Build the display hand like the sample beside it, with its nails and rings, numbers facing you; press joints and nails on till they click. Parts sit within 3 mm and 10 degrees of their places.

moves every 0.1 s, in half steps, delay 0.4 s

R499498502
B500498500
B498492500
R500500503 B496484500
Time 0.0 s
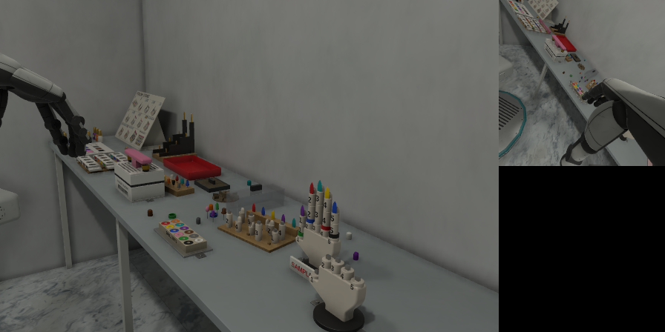C515 R396546449500600500553500585136t521485675i530648677m506649678r482650673l460647646e320465498

B495476500
B494468500
B492461500
B490455500
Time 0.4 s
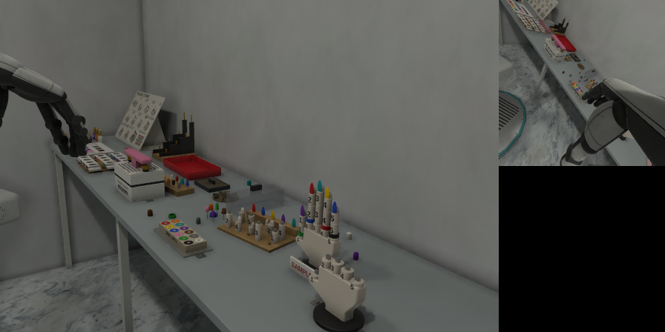C515 R397546448501600500553500585136t521485675i530648677m506649678r482650673l460647646e321465497

B489450500
B488444500
B487440500
B486436500
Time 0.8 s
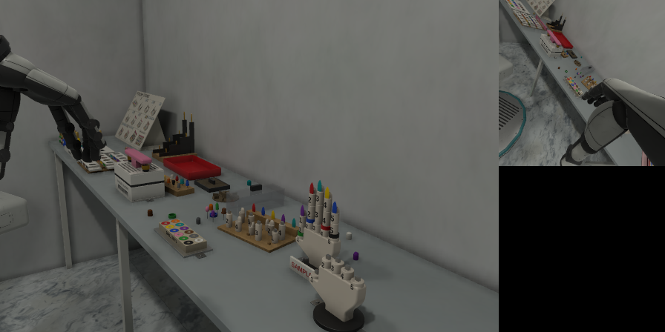C515 R408546437501600500553500585136t521485675i530648677m506649678r482650673l460647646e331465488

B486433500
B486432500
B485431499
B485432499
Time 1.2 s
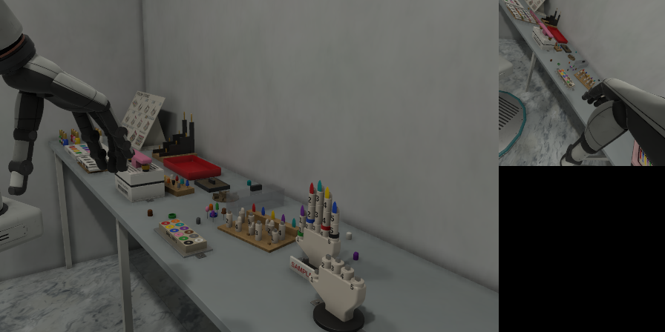C515 R427546420500600500553500585136t521485675i530648677m506649678r482650673l460647646e349465471

B486434500
B487436500
B487438500
B487441500
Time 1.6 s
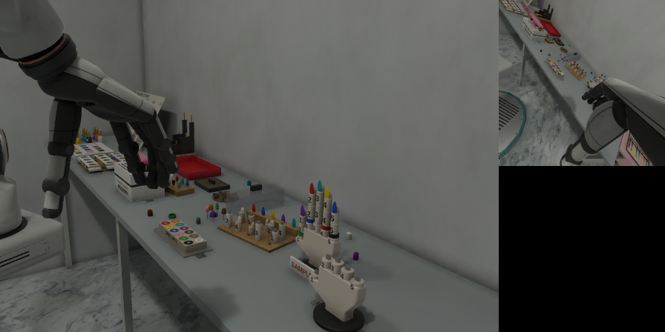C515 R449546398500600500553500585136t521485675i530648677m506649678r482650673l460647646e371465449

B488447500
B490452500
B491458500
B492464500
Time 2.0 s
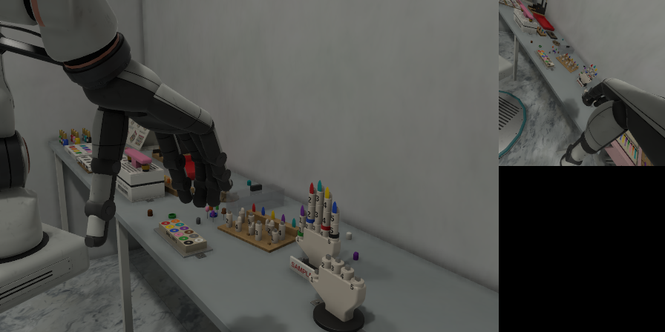C515 R470546378500600500553500585136t521485675i530648677m506649678r482650673l460647646e392465429

B494472500
B496480500
B498488500
hold
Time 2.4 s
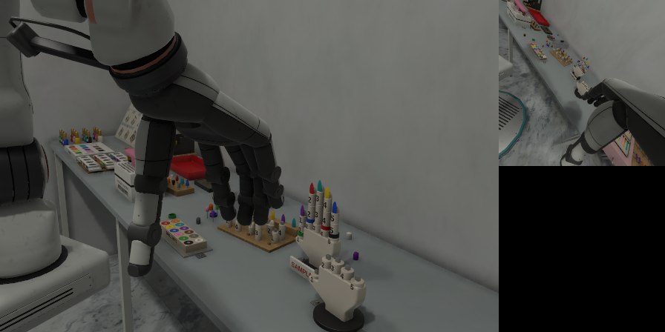C515 R484546365500600500553500585136t521485675i530648677m506649678r482650673l460647646e408465414

hold
hold
R500502503
R502512501e501514498
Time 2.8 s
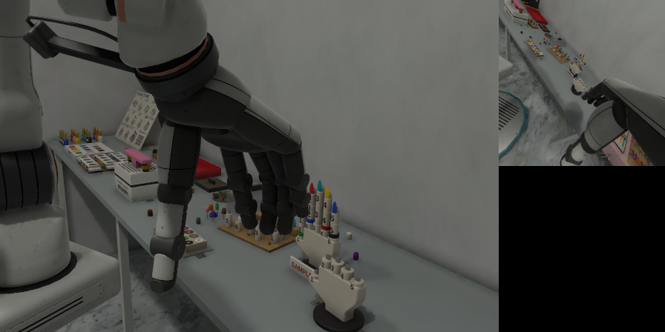C515 R491546358500600500553500585136t521485675i530648677m506649678r482650673l460647646e415465407

R499526502e500528500
R498538503e500538500
R500546503e501540498
R500548503e501542498
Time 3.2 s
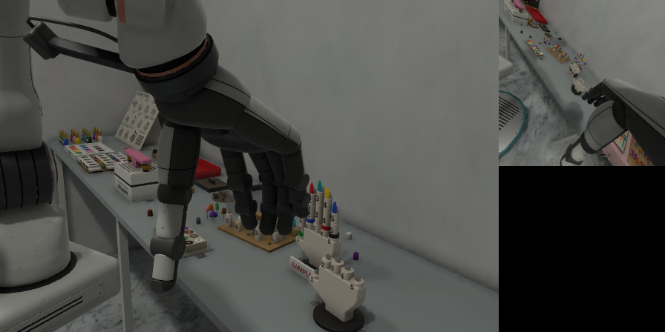C515 R491547358500600500553500585136t521485675i530648677m506649678r482650673l460647646e415465407

R499542502e500542500
R498540503e500542500
R499540502e500542500
R500540503e500542500
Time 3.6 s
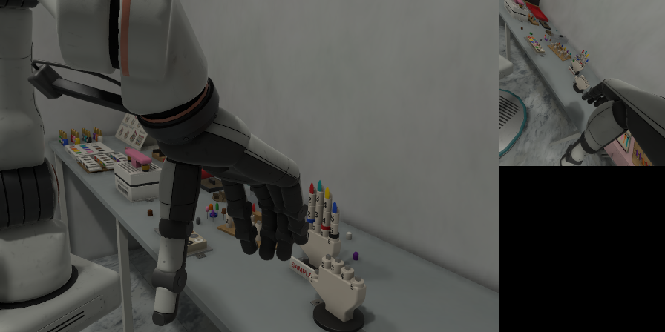C515 R491556358500600500553500585136t521485675i530648677m506649678r482650673l460647646e416472407

R500540503e500542500
R500538503e500540500
R499538502e500540500
R499538502e500540500
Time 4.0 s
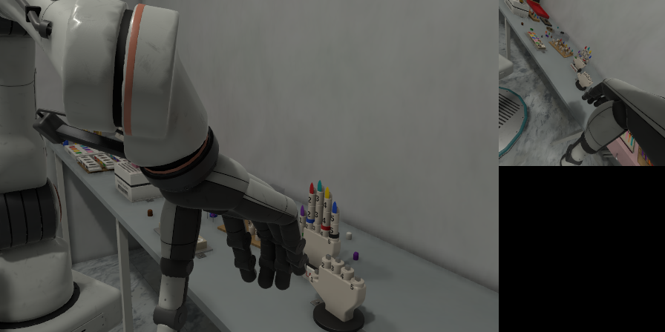C515 R491566358500600500553500585136t521484675i530648677m506649678r482650673l460647646e416481407

R499536502e500540500
R499534502e499540502
R498524503e499538502
R499510504e499522502
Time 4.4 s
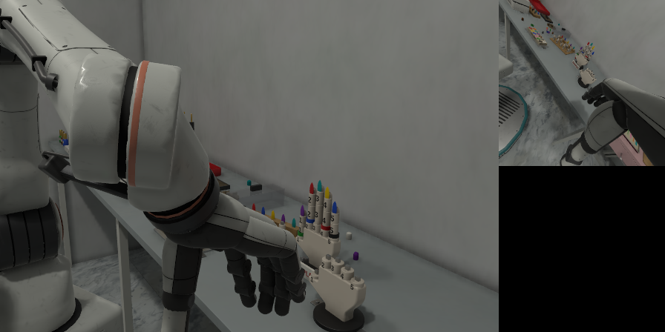C515 R491575358500600500553500585136t521484675i530648677m506649678r482650673l460647646e416490407

hold
hold
hold
hold
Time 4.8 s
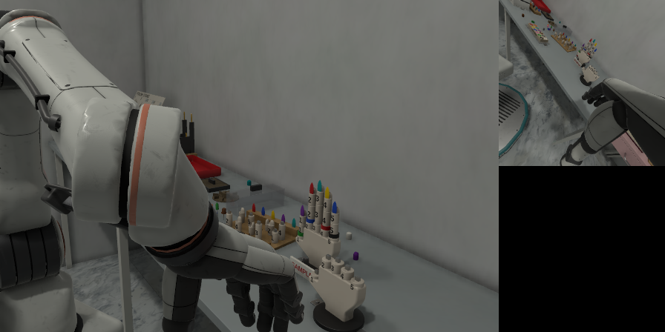C515 R491581358500600500553499585136t521484675i530648677m506649678r482650673l460647646e415499407

hold
Ri499500500m500495500
Ri496500500m500466495r500478502l501493503
Ri494500500m501428470r500439488l503462509
Ri493500499m502428443r503413448l509419487
Rm503457441r504436425l509419447
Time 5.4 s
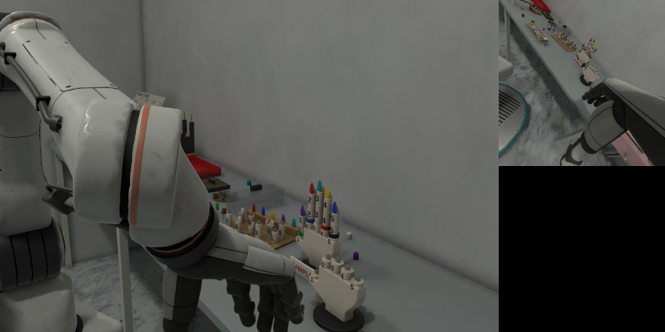C515 R491581358500600500553500585136t521484675i530648677m506649678r482650673l460647646e415500407

Rm502485465r502474444l505454435
Rm501496488r501497477l501492459
Rm500498492l501501487
Rt500501500i499500500m500499494r501501494l501502494
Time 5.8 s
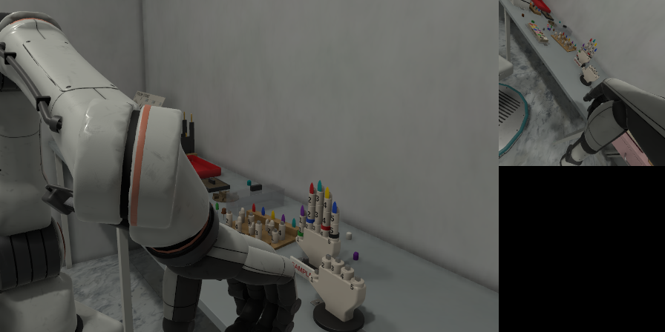C515 R491581358500600500553500585102t521484675i523646677m507570633r484566639l467579645e415500407

R507500511500502500500t500507501i500495500
R518498522500506500500t500512501i500490500r500501496
R534496544500514500500t500515501i500489500
R544496561498520499500t500513500i500489499
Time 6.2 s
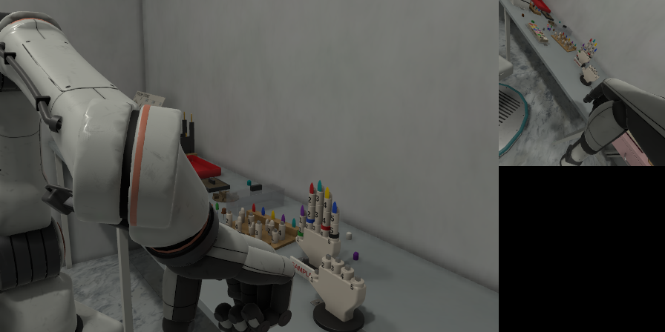C515 R491581358500600500553500585097t521484675i521643678m509562607r486556599l470554589e415500407

R554494584498528499500t500513500i500489500
R556494604500534497500t499513500i500489500
R552494619498540496500t500513500i500487500
R545492621498544496500t500511500i500488500
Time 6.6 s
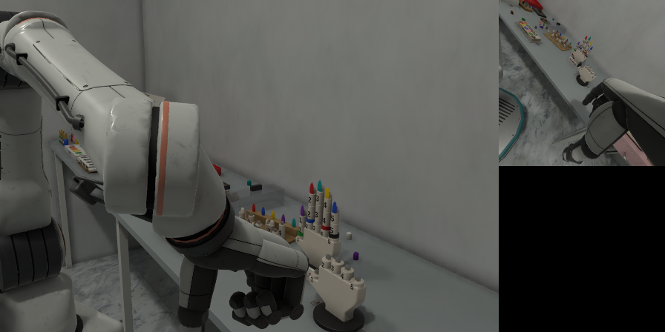C515 R496581365500600501559500581076t522499677i521631678m509562605r486557594l470556585e415499409

R536492617499544494500t500510500i500488500
R527492609501542493500t500510500i500488500
R521492597501538493500t500509500i500488500
R516494583499534494500t500509500i500488500
